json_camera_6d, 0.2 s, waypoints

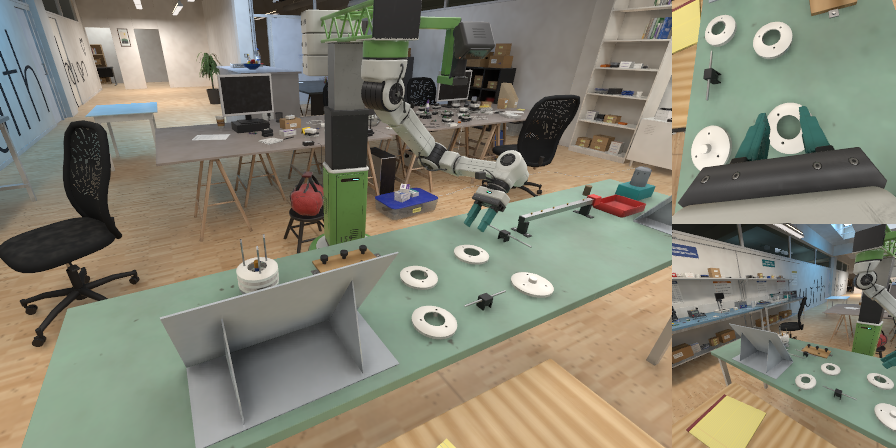R 446 2 1103, -52 85 0, -50 -30 81, 42. Base. Camera 616, 0 -89 -45
{"arm": {"position": [0.446, 0.002, 1.103], "rotation": [-0.691, -0.421, -0.588, -0.502, -0.305, 0.809], "gripper": 0.042}, "base": [0.000, 0.000, 0.000]}

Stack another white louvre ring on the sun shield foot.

{"arm": {"position": [0.426, 0.038, 1.146], "rotation": [-0.694, -0.418, -0.586, -0.518, -0.276, 0.810], "gripper": 0.043}, "base": [0.000, 0.000, 0.000]}
